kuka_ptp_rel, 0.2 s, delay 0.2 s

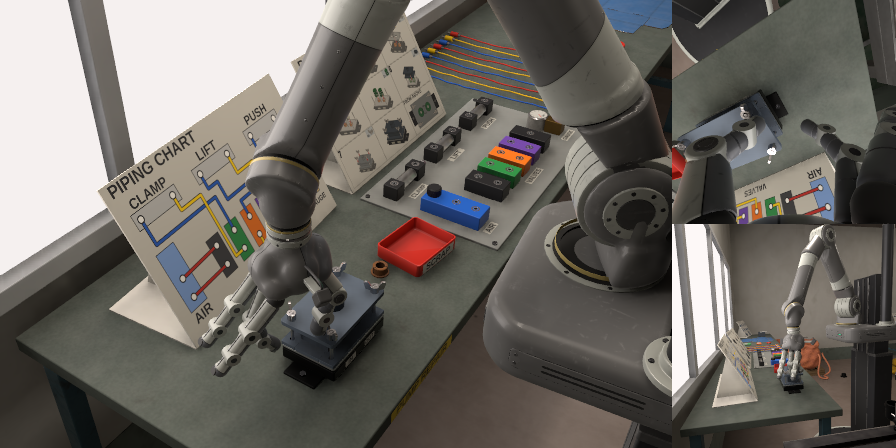R joints -23 26 -2 130 -5 28 -42, 435 145 895, 0 0 -100, 58 82 0, 48, tips 0 -38 176, 30 123 158, 0 33 178, -30 123 159. Torso joints 801. Camera 7 796 1671, 39 -70 -60, -88 -48 0

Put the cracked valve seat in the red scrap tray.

PTP_REL {A1 0.98, A2 -2.73, A3 -1.07, A4 0.81, A5 -0.42, A6 2.21, A7 0.20}
GRIP(41.9)
SET_thumb({thumb_x 0.0, thumb_y 3.2, thumb_z 0.0})
SET_middle({middle_x 0.0, middle_y -2.0, middle_z 0.0})
SET_ring({ring_x 0.0, ring_y 0.7, ring_z -1.1})
